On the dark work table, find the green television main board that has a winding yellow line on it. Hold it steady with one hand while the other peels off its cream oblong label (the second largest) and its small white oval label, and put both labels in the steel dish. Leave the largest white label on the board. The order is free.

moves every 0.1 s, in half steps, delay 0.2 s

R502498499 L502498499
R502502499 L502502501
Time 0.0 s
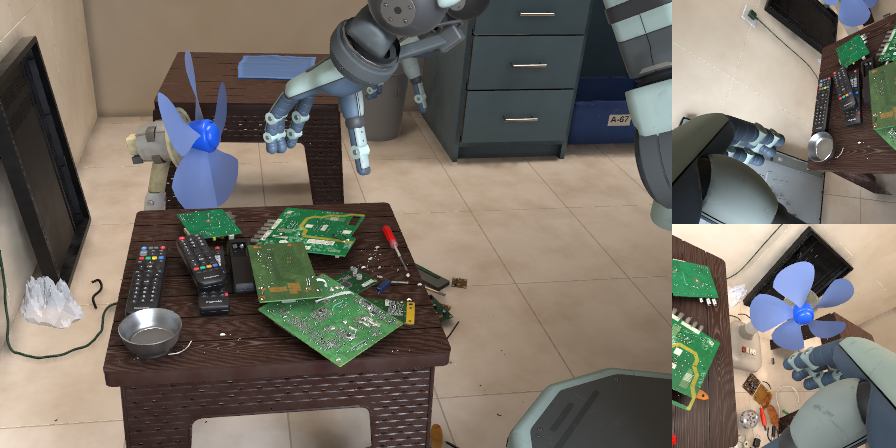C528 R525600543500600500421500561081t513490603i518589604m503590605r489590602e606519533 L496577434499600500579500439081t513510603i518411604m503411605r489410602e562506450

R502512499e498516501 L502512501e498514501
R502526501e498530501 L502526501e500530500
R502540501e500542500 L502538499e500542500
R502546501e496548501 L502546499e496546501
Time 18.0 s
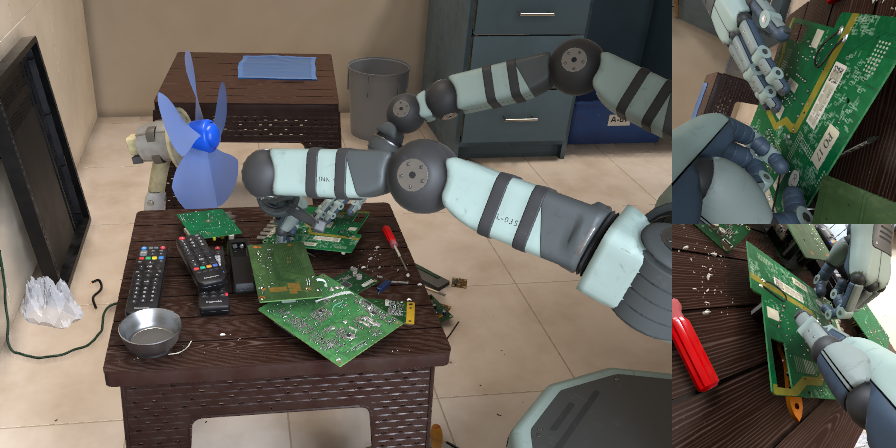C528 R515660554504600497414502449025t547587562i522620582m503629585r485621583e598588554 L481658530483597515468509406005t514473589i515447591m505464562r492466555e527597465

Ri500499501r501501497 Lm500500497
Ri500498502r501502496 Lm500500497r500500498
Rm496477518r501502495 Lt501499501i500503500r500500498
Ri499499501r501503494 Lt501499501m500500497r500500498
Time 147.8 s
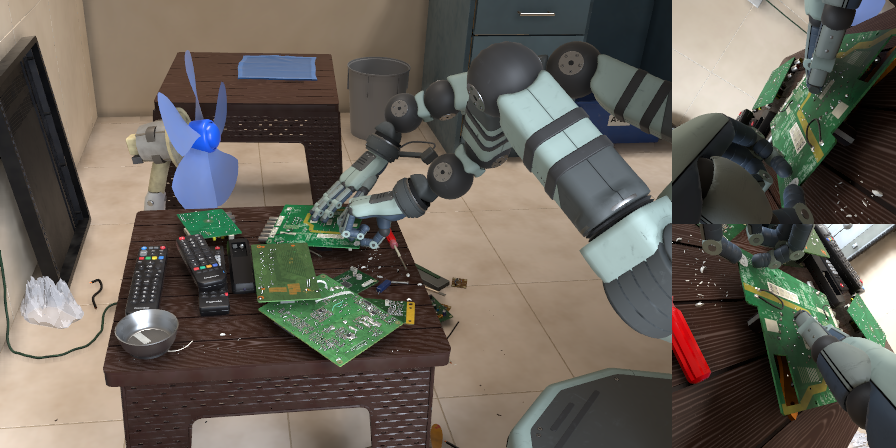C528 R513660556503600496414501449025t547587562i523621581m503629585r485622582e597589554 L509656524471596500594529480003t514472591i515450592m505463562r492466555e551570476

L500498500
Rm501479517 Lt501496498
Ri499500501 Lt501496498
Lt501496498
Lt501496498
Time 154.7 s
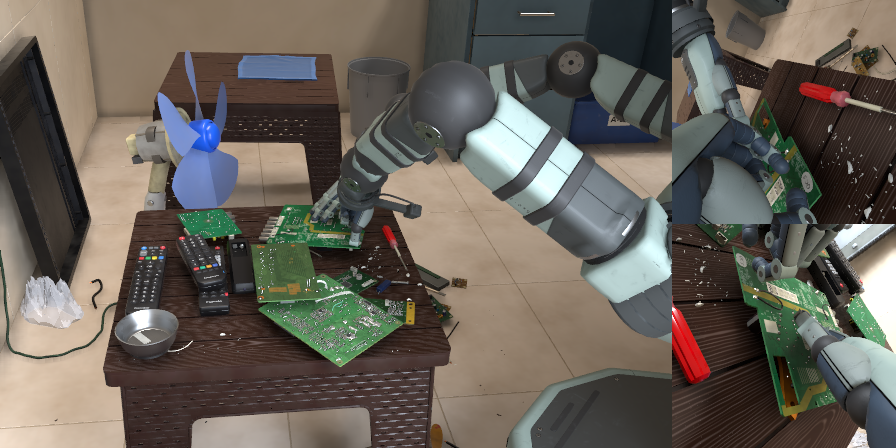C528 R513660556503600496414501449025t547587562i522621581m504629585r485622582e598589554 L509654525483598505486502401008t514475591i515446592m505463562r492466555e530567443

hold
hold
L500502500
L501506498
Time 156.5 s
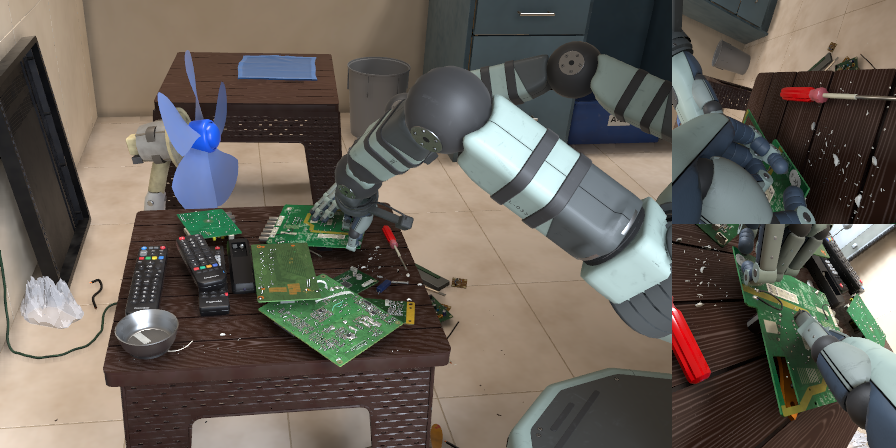C528 R513660556503600497414501449025t547587562i522621581m504629586r485622582e597589554 L509656525480598506475501403004t514472590i515448590m505463562r492466555e529568444

Lt501500499i500501500m500500499r500500499
Lt501497498i500503498m500500497r500500497
Rm501480516 Li500503499
Lt501496499i500504500m500500497
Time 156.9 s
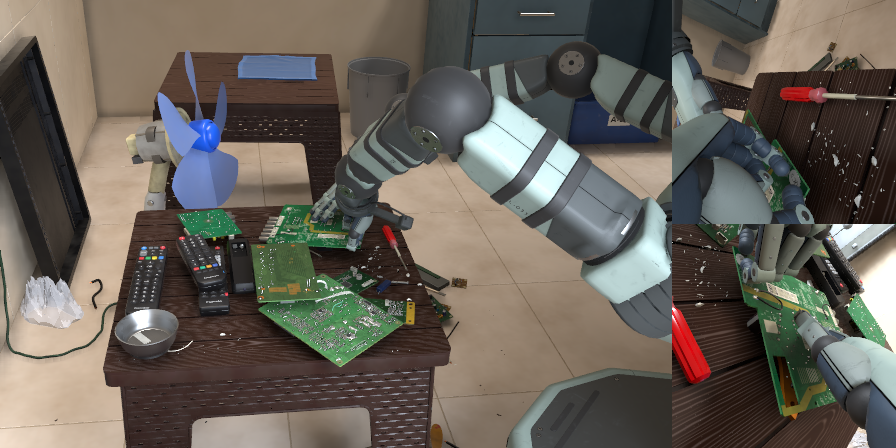C528 R513660556503600496414501449025t547587562i522621581m504629585r485622582e597589554 L509657525480598506475501403003t514472589i515450590m506463561r492466554e529569444

Lm500500497r500500498
Lr500500498
Lt501495499m500500497r500500498
hold
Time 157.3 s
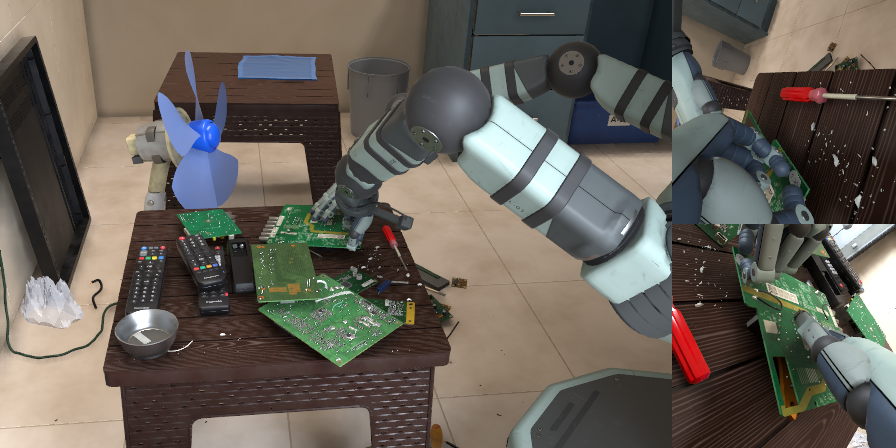C528 R513660556503600497414501449025t547587562i522621581m504629586r485622582e597589554 L509657525480598506475501403003t514473589i515450590m506463557r492466551e529569444

L501510496501500498500i501504499m500500498r500500498
L499510496510500497500m500500498
L499508496515500496500
L499508496517498495500m500499498r500499498
L501506496519498495500e476528467
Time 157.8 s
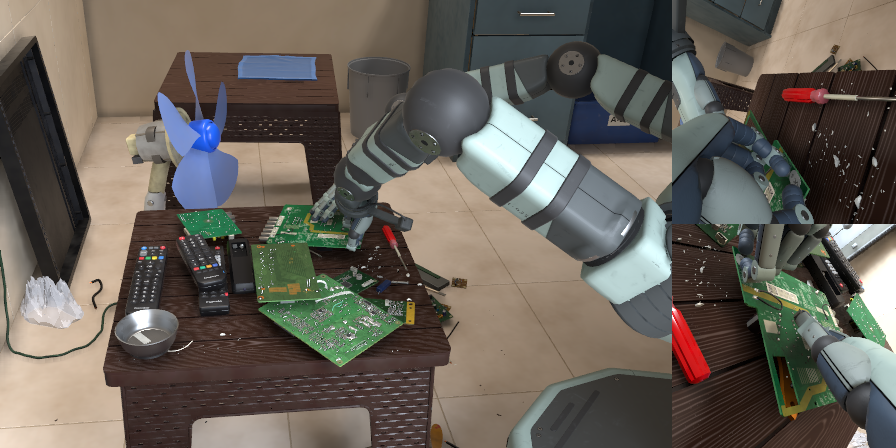C528 R513660556503600497414501449025t547587562i522621581m504629586r485622582e597589554 L509656525481598511475506403003t514472589i516450591m506463554r492466549e527570441

L501506496519498495500
L499504498519500495500t501498500i500503499r500499499
L500502500517500495500i500502500
L500502500515498496500t501499501i500502500
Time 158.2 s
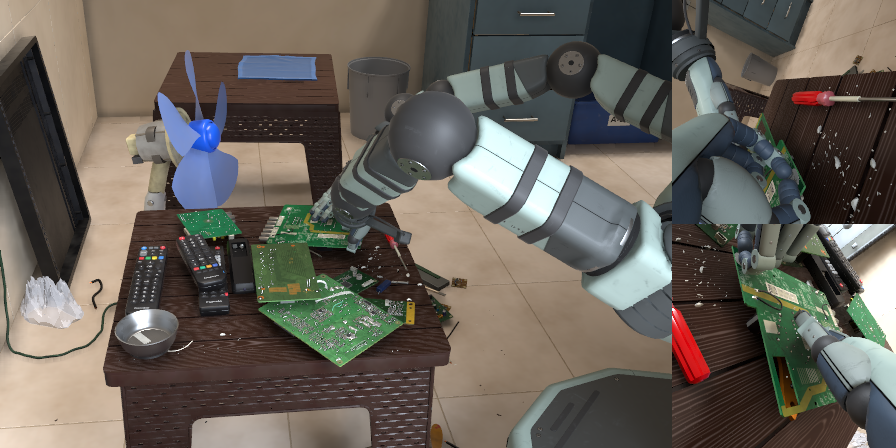C528 R513660556503600497414501449025t547587562i522621581m504629586r485622582e597589554 L509657524485596524477520405000t514467588i516454589m506462553r492465547e523575434

Rm500481517 Lt500503503i499497502m500501510r500502509
Lt500504503
Lt500504504i499497502r500501507
Rm500482516 Lt501504504m500500502
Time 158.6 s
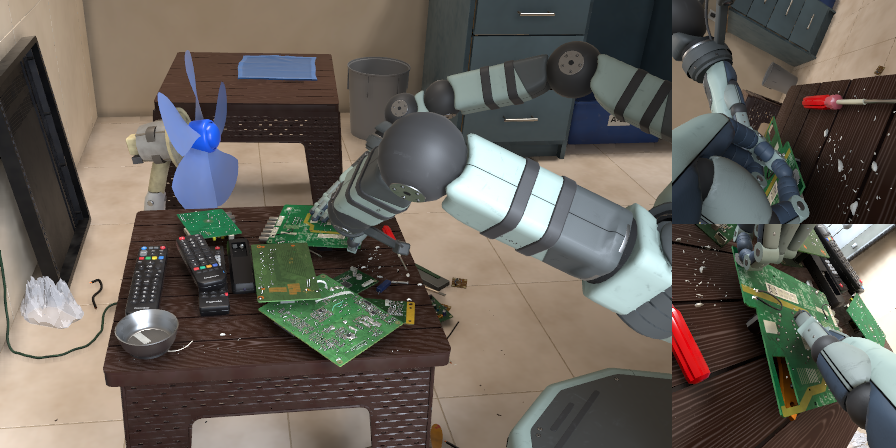C528 R513660556503600497414501449025t547587562i522621581m504629585r485622582e598589554 L509656524487594532478528407000t514467588i516454590m506463558r492466551e522577432

L499504498t500505504
hold
R500500500500500500500 L500500500
Rm500481516
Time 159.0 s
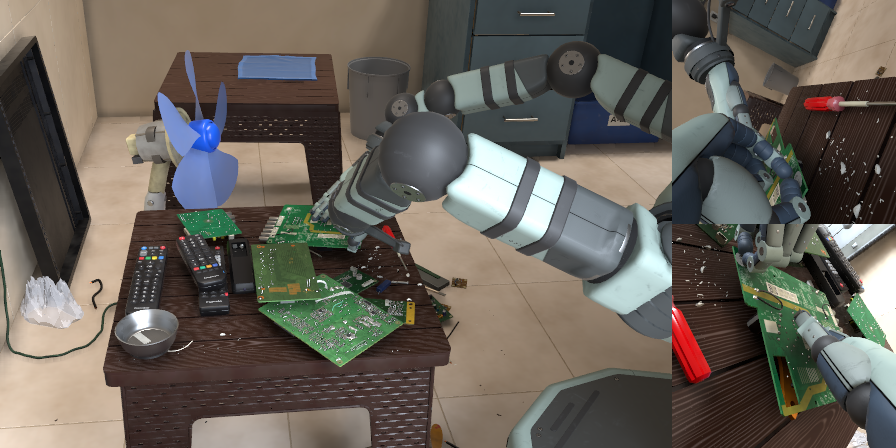C528 R514660556503600497414501449025t547587562i522621581m504629585r485622582e598589554 L509656525487594532478529407000t514468590i515452592m506463562r492466556e522577432

Rm500485512 Lt500505503
Rm499487509
Rm500489508 Lt501504502
Rm500490507 Lt501505502i500498500
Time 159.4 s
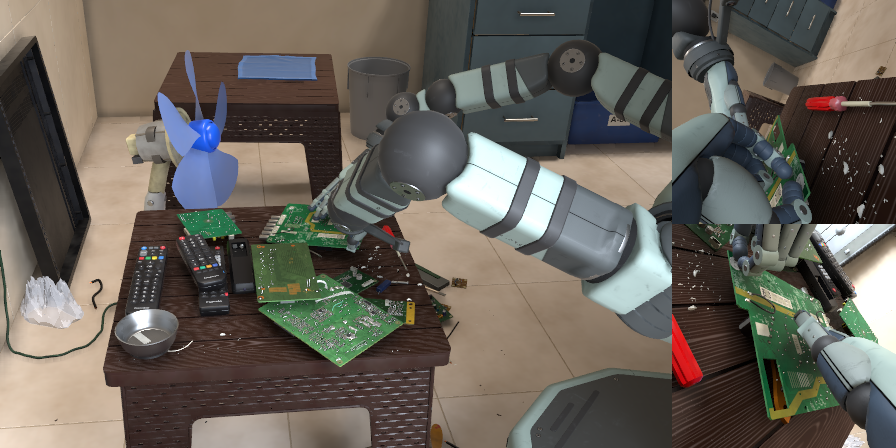C528 R513659555500600495414498449022t547587562i522621581m504622593r485622582e598588554 L509656525487594532478528407000t514469591i515452592m506463562r492466556e522576432

L501500498t501507502i500497500
R506512500m500491506 L501496498
R508516500502500491500m499493505 L499494498t501506501
R510520499503500487500m499492506 L500492500
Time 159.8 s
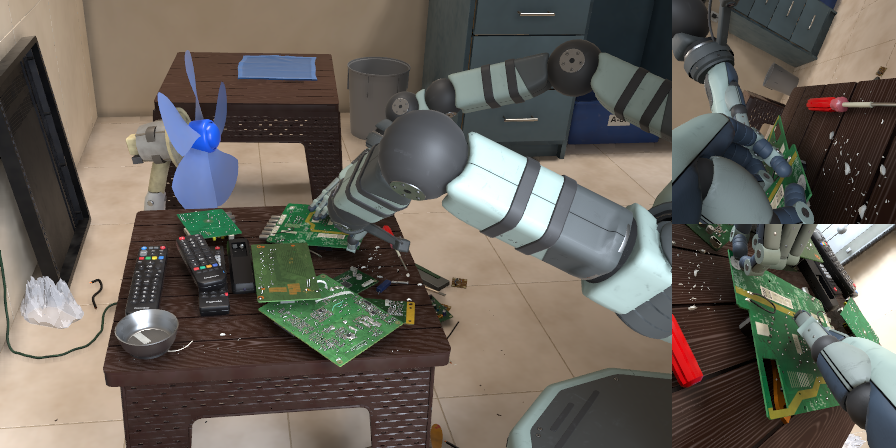C528 R513659556501600496414499449022t547587562i522621581m504623591r485622582e598588554 L509655525487594532478528407004t515473592i515449592m506463562r492466556e522576431

R512524499504500484500m499493506 L500494500t500501499
R514526496504500484500m499492507 Lt500497499
Rm500491509 Lt499496499
Rm500490510 Lt499496499
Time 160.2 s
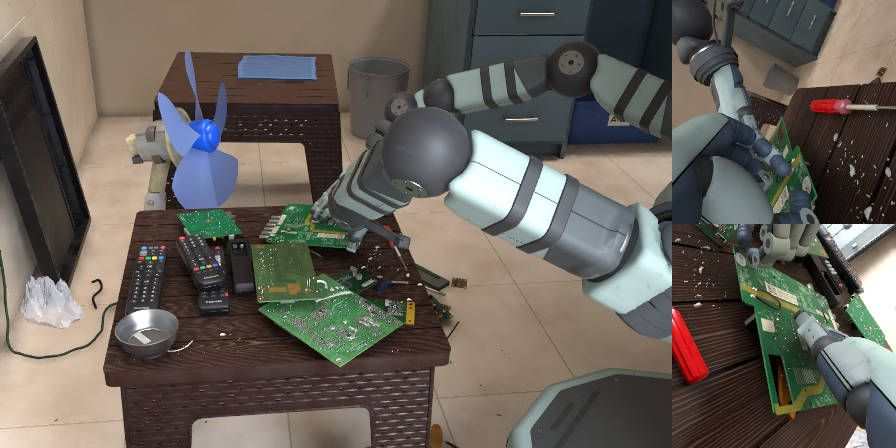C528 R514660556504600497414502449025t547587562i522621581m503629585r485622582e597589553 L509654525487594531478528407007t515476592i515449592m506463562r492466556e522575431

R507522496i501501499m500490511r501497503
Rm500488512r501497503 L500500500t500499499
Rm500488512r501498501 Lt500502500i499498500
Rm500487513r500500499 L500498500497506497500t500505500i499495500
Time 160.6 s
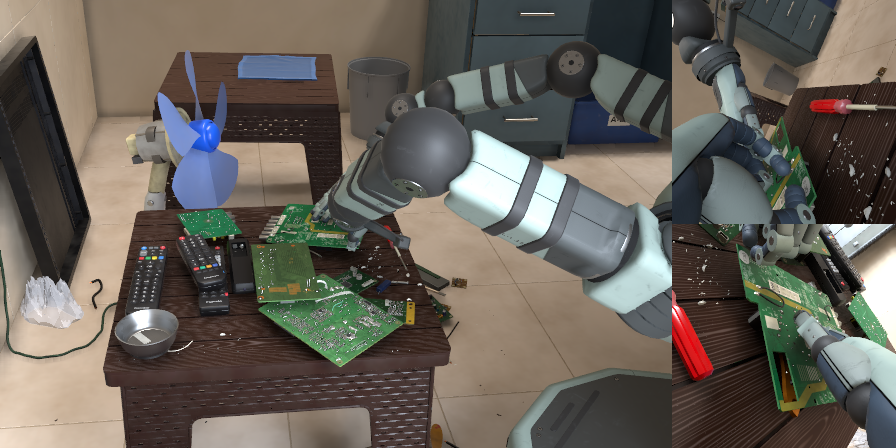C528 R514661556504600496414502450026t547587562i523622580m504630584r485622582e598589554 L509654525487594531478528407003t514472591i515449592m506463562r492466556e522575431

L498498499494512491500
L498498499491516488500
L498500499491516488500
Rm500486514r500500501 L499508498488510485500
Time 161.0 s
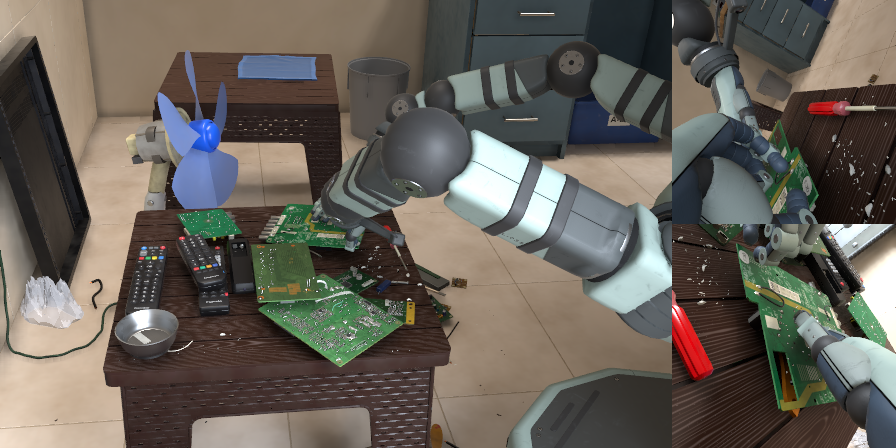C528 R514661556504600496414501450026t547587562i523622580m504630584r485622581e598589554 L509654524494596528473526407010t514477591i514444592m506463562r492466556e522576432

L499514496486502481500
Rm500485514 L499510498490500486500
Rm500486514
Rm500485514
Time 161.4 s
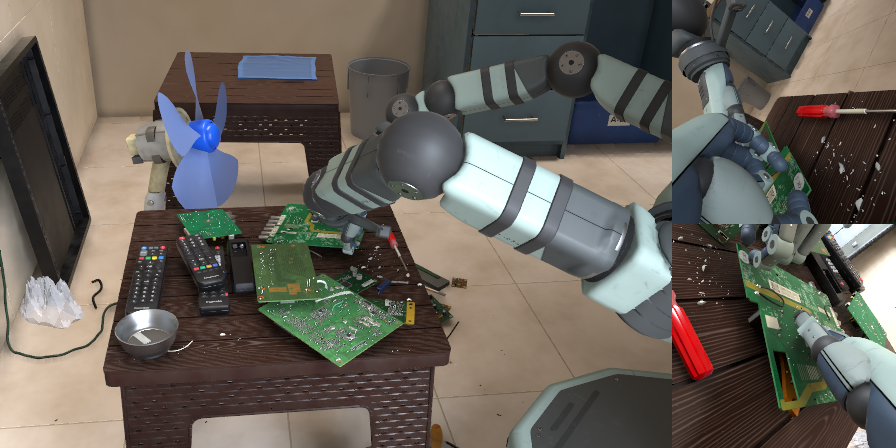C528 R514661556504600496414501450026t547587562i523622580m504630584r485622581e598589554 L509656523505598521472522407011t514477591i514444592m506463562r492466556e522578435

hold
R507520494 L500502500
Rm500484514 L500506500
L500510500
L500510500
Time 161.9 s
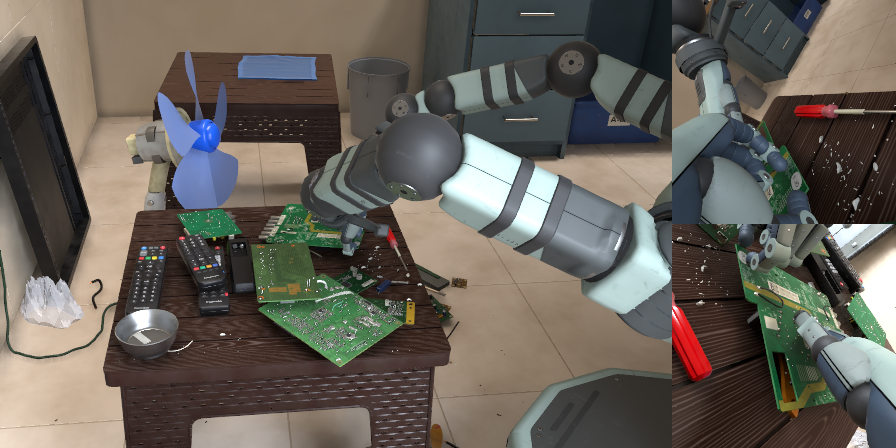C528 R514660556504600496414501450026t547587562i523622580m504629585r485622582e598589554 L509656523506598520472521406011t514477591i514444592m506463562r492466556e521579436

Rm500485514 L501512498
hold
L501510496
L500508494t500503502
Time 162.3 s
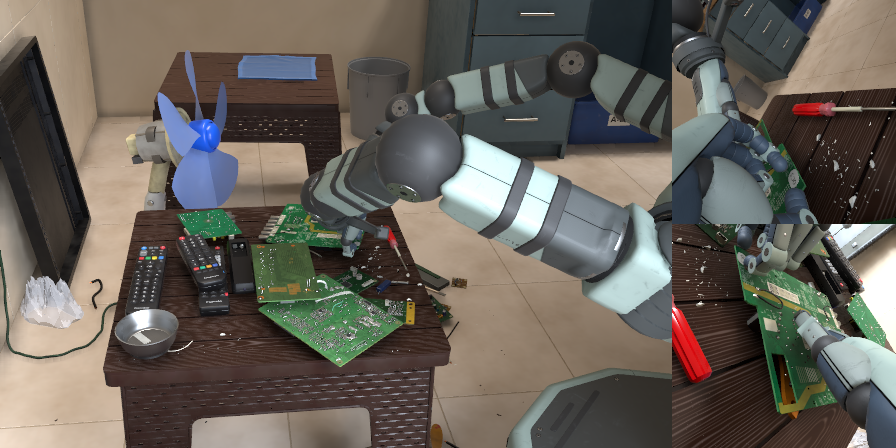C528 R514660556504600496414501450026t547587562i523622580m503630585r485622582e598589554 L509657523505598521472521406009t514475589i514444592m506463562r492466556e521579436

Rm500484515 L500508492
Lt500504503
Rm500483515r500500499 Lt500501501
Rr500499500 Li500501500
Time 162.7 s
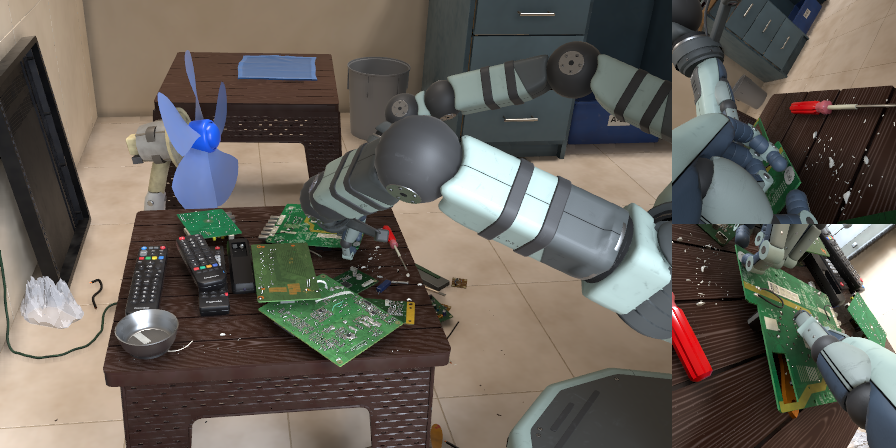C528 R514660556504600496414501450026t547587562i523622580m503630585r485622582e598589554 L509657522505598521472521406012t514478591i514443592m506463562r492466556e521579435

Lt500499499
hold
Rm501483515 L499504496i500502500
L498504494
hold
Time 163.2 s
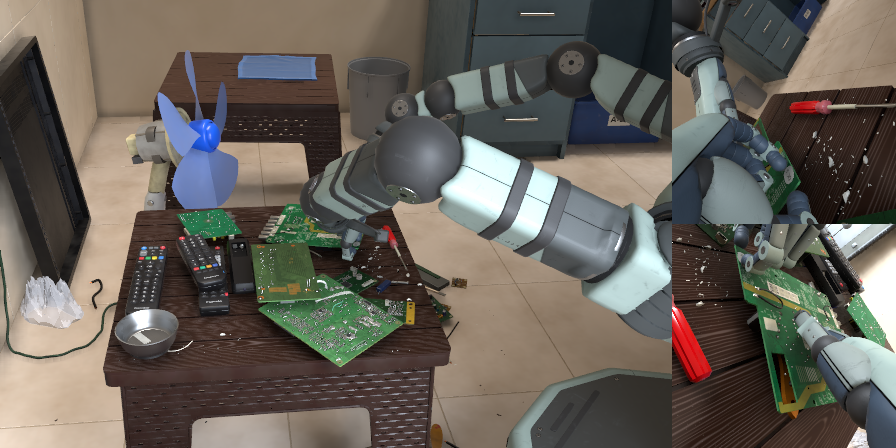C528 R514660556504600496414501450026t547587562i523622580m503629585r485621582e598589554 L509657522505598521472521407011t514477591i514443592m506463562r492466556e521579435

hold
hold
L502502499i500503499
L501500502
L499496504i501503499
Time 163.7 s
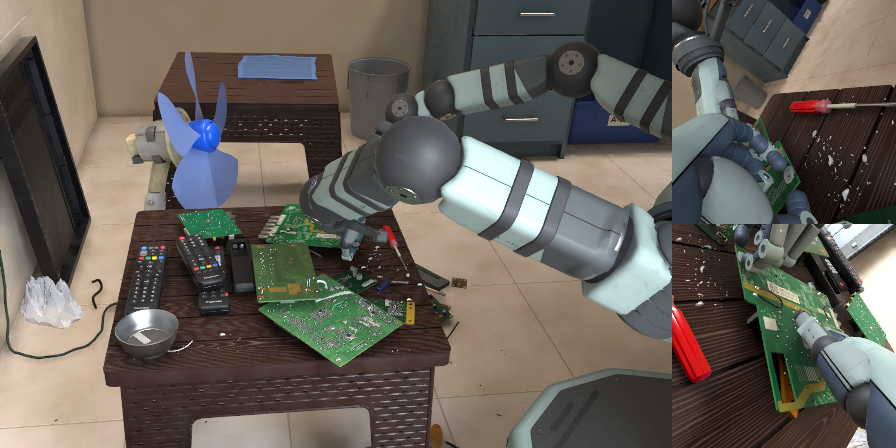C528 R514660556504600496414501450026t547587562i523622580m504629585r485621582e598589554 L508657522506598521472521407011t514477590i514443592m506463562r492466556e521579435

L497492505501500502500
Rm500482516 L493492504502500506500i500500501
L488496501503500510500i499499500
L487502497503500512500
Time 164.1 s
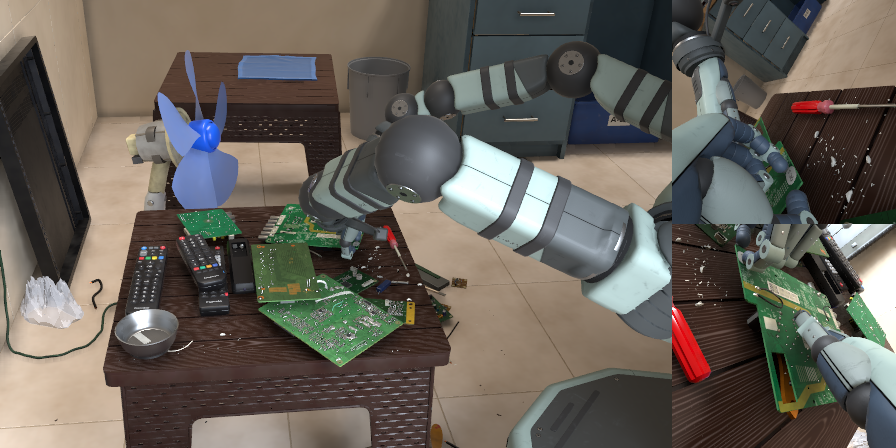C528 R514660556504600496414501450026t547587562i523622580m504629585r485621582e598589554 L508656523505598521472521406010t514477590i515446591m506463562r492466556e522578435

L493504496503500512500i500499500
L497508497
L500510500
L502508499
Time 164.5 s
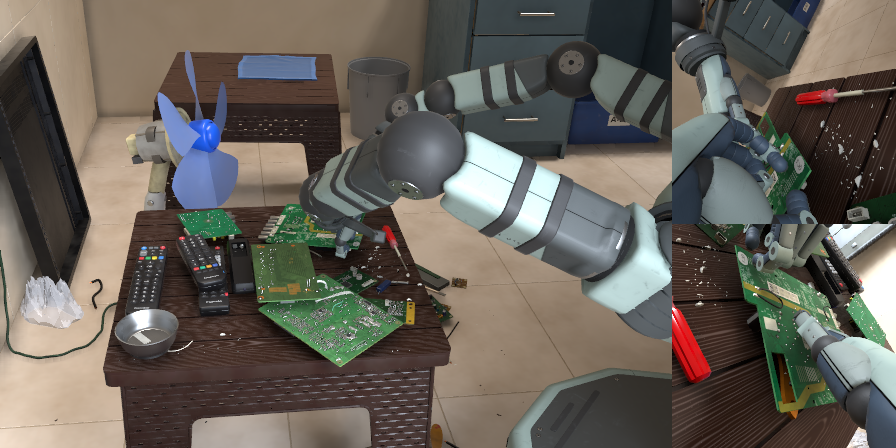C528 R514660556503600496414501450026t547587562i523622580m503629585r485621582e598589554 L506656522497597523470521407010t514477590i514445591m506463562r492466556e522578435

L504504499
L508504498
L510502497
hold
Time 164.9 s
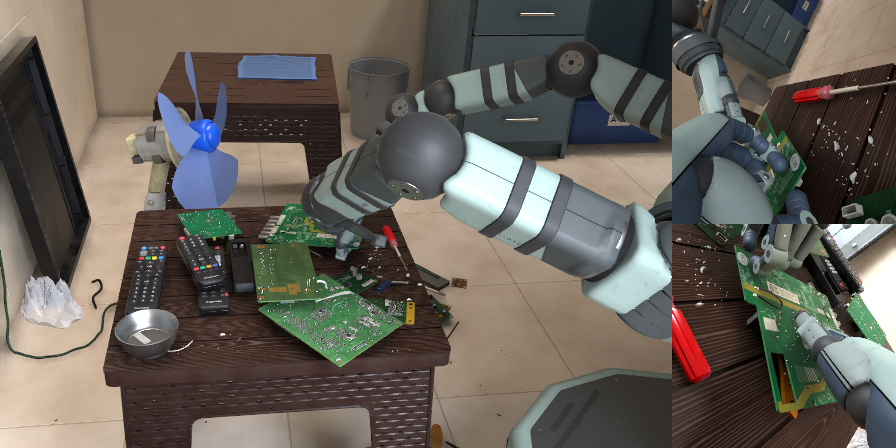C528 R514660556504600496414501450026t547587562i523622580m503629585r485621582e598589554 L506657522497597523470521407010t514477590i515445591m506463562r492466556e522578435

Li500499501
L504504499
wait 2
L504504501
L505502503
hold
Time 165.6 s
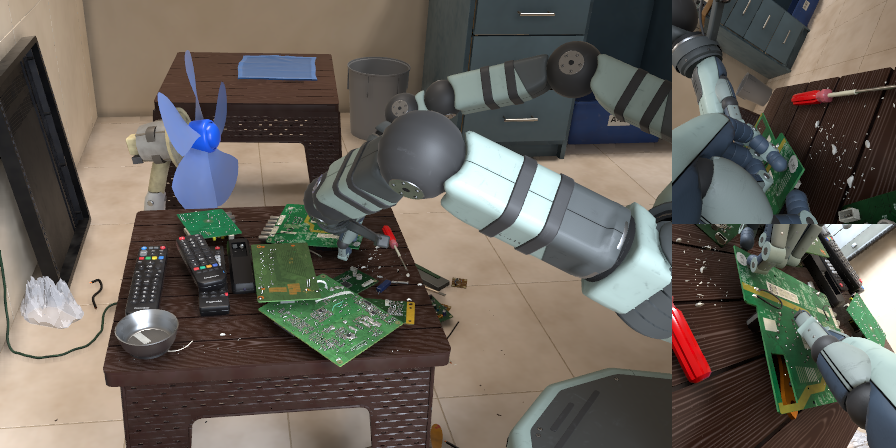C528 R514660556503600496414501450026t547587562i523622580m504629585r485621582e598589554 L507657522497597523470521407011t514477590i514444592m506463562r492466556e522577434

Rm501481515 L506502500
L508502500
L510502499
Rm500481515 Li500501500
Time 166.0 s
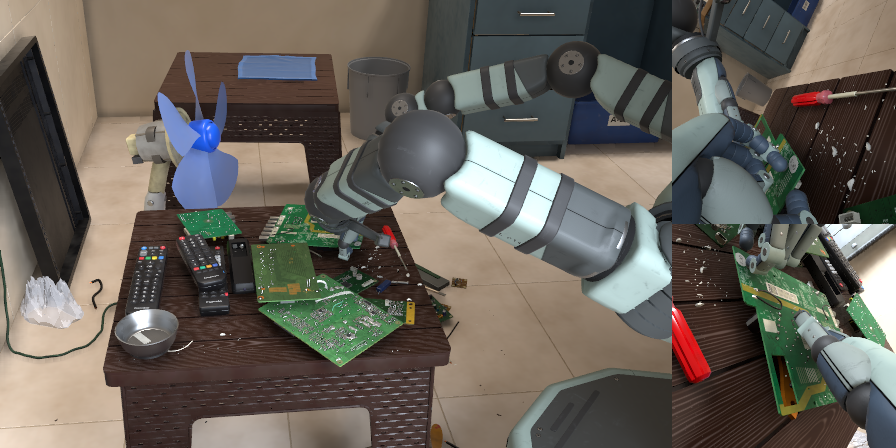C528 R514660556503600496414501450025t547587562i523622580m504628586r485621582e598589554 L507657522497597523470521407011t514477590i514443592m506463562r492466556e522577435

Rm500482515
L504502499
Rm499482515
Lt500499500i500503499
Rm499482516 L502498499t500498500
L502496499t500495498i501506497m500500499r500500498
L502490499t501492497i502509496m500500497
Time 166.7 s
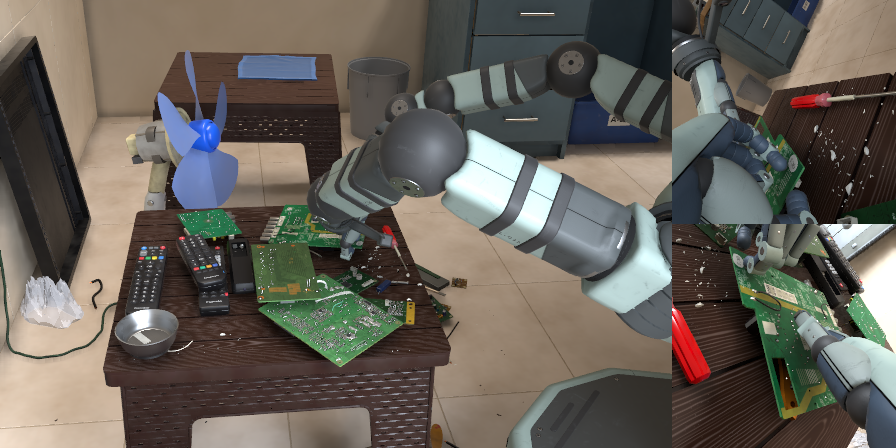C528 R514660556503600496414501449025t547587562i523622580m504628586r485621582e598589554 L508657522497597523470521407011t514477590i514443592m506463562r492466556e522577435

L500488500t501491496i502509496r500500497
L504490505492496508500t501494498i501505498m500500497
L507494511482490517500t500506503i499495503m499500503r500500502
L509496512477488521500i498493504
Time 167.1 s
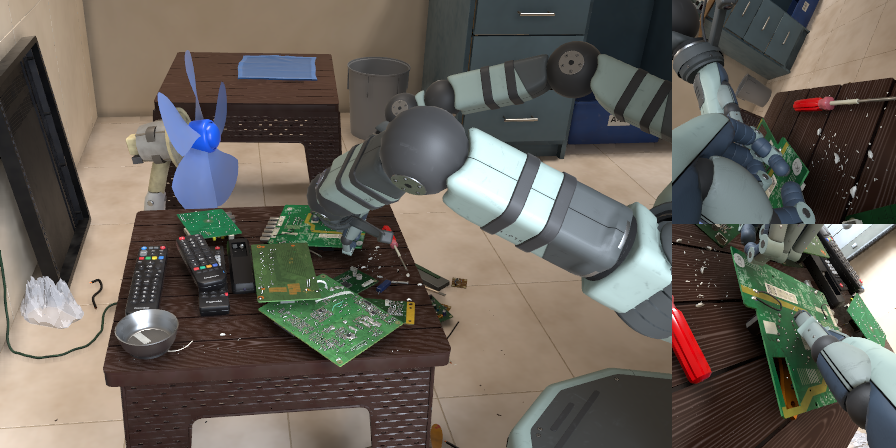C528 R514660556503600496414501449026t547587562i523622580m504629586r485621582e598589554 L508655522497597522470520407000t515468587i516453588m506463559r492466553e523575435

L507498511476490519500m500500502
L506500507485494512500m500500501
Rm499481516
hold
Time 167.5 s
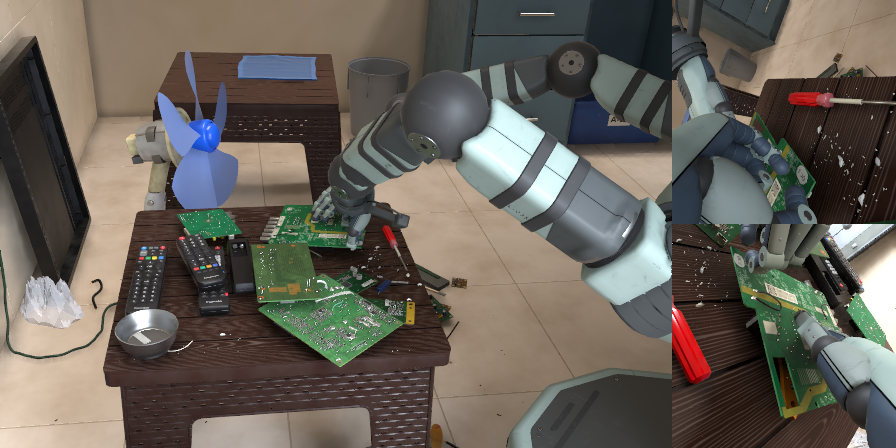C528 R514660556503600496414501449026t547587562i523622580m504629586r485621582e598589554 L509654524483598508475503403006t515474590i515447591m505464562r492466555e529568442

hold
L500504500
L501510502
L501514502
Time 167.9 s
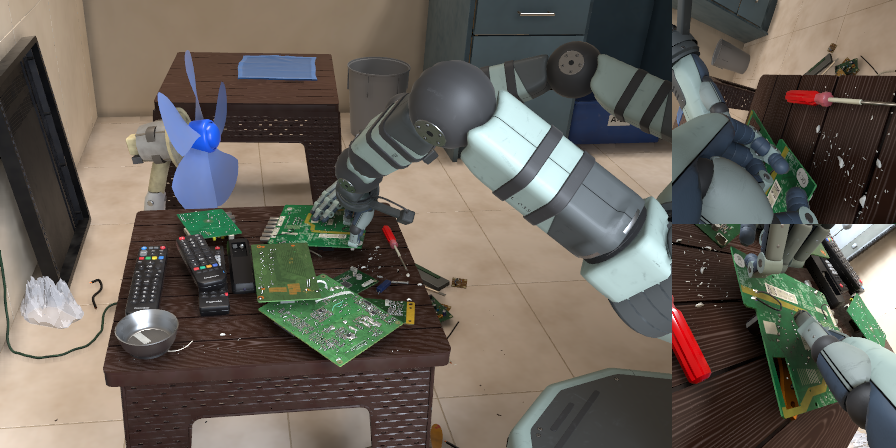C528 R514660556503600496414501449026t547587562i523622580m504629586r485621582e598589554 L509654524481598505476501403007t515475591i515447592m505464562r492466555e530567443

L501514502
L500512500
L499514498
Rm499481515 Li500499501
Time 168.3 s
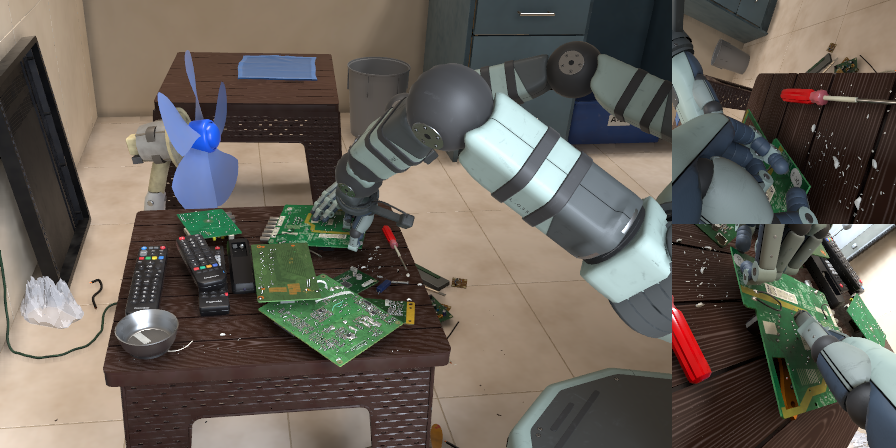C528 R514660556503600496414501449026t547587562i523622580m504629586r485621582e598589554 L509656525481598506476501403007t515475590i515447591m505464562r492466555e529568444

hold
Lt499500501
Li499498502
Rm500481516 Lt500499501i500500501
Lt500496501i500503501
hold
Rm500481516 Li500503501
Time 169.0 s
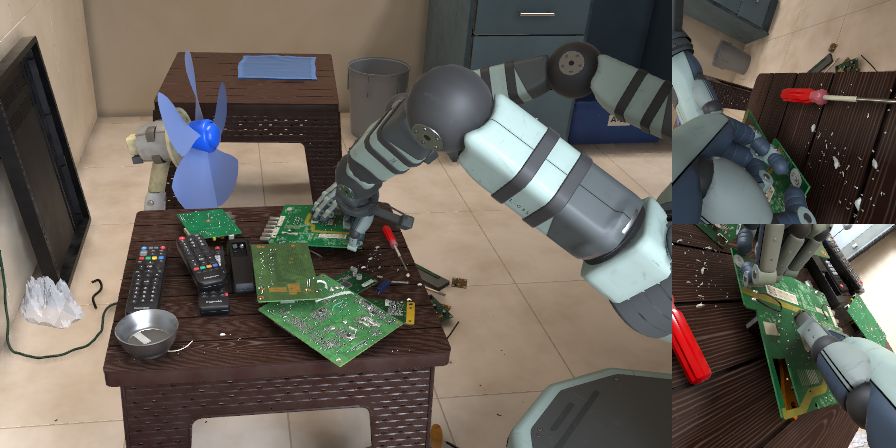C528 R514660555503600496414501449025t547587562i523622580m503629586r485621582e597589554 L509657525481598506476502403006t514474590i515447590m505464562r492466555e529568444

Lt501502501i500499501
Lt501500500i500501500m500500499r500500499
Lt501497499i501503499m500500497r500500497
R510522497 Lt501497499
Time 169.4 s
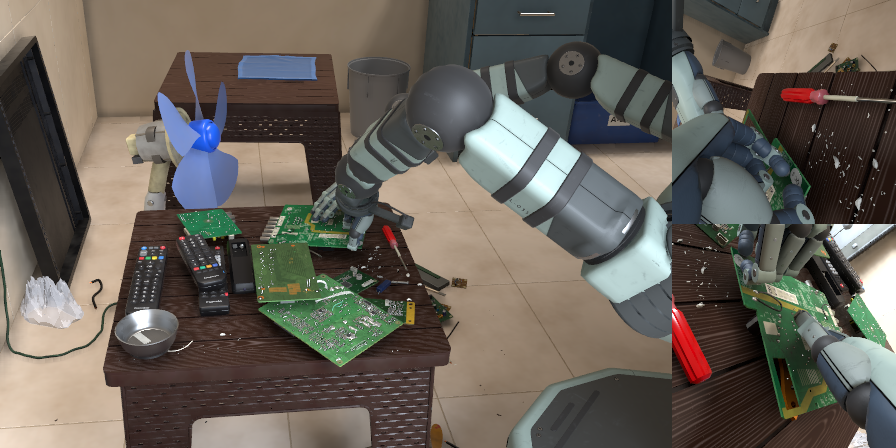C528 R514660556504600496414501449026t547587562i523622580m504629585r485621582e597589554 L509657525481598506476502403003t514472590i515449590m505464562r492466555e529568444

Lt501496499i501504499m500500497
Li500504499m500500497r500500498
Rm500481517 Lr500500498
Lm500500497r500500498
hold
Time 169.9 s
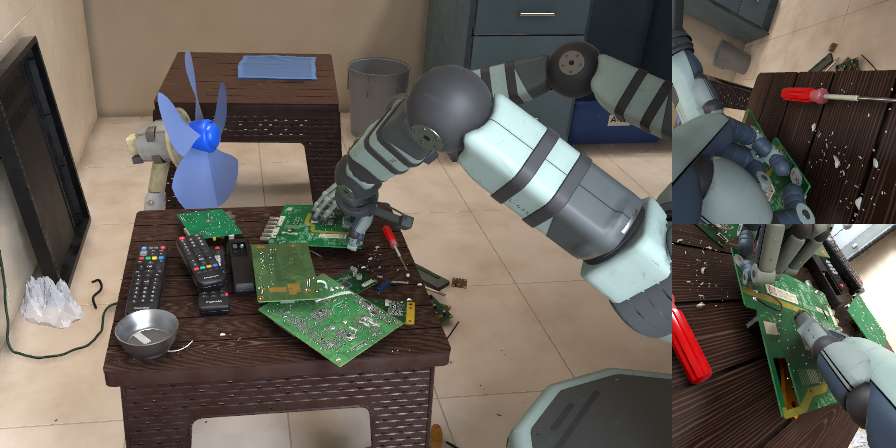C528 R514660556504600496414501449026t547587562i523622580m503629585r485621582e598589554 L509657525481598506476502403003t514472589i515450590m505464558r492466552e529568444

Rm500482516 Lt501497499i501503499r500500498
L501508498t500499500i500501500m500500501r500499500
L501504498t500501500i500499500r500500501
L501498498
L501496498498500501500
Rm500483515 L503496497t500501500
L504498499i500499500m500500502r500500501
